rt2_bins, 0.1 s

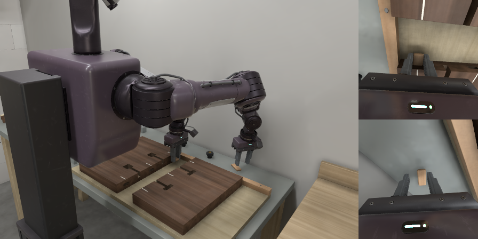R 641 -218 30, 8 12 -99, -85 52 0, 40. L 477 23 27, -1 1 -100, -100 1 1, 23. Base. Camera -384 -675 630, 73 58 -35, 63 -78 3

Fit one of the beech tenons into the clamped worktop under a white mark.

0 128 128 128 128 128 128 162 128 122 129 124 128 128 171 128 128 128
